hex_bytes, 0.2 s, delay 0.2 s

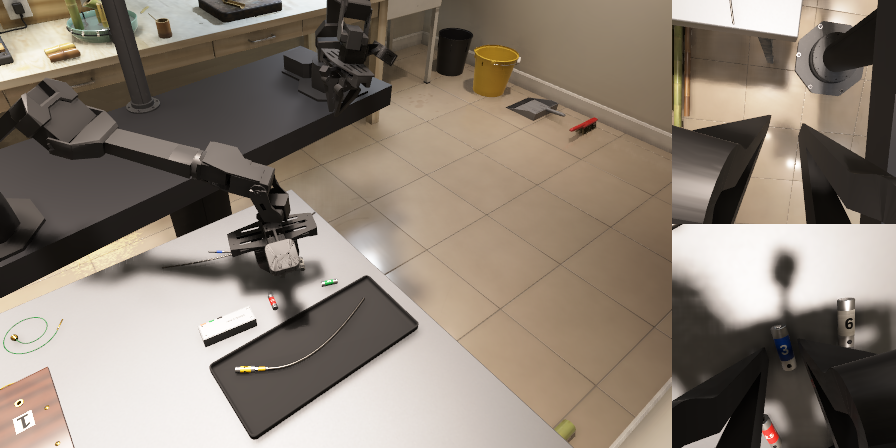R -98 643 590, 6 100 2, 95 -7 31, 22. L 5 483 906, -18 98 -10, -49 0 87, 21. Camera 659, 1 67 74, 100 -1 0

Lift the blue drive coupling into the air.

800800800800800800AC6800800800800800800AEC
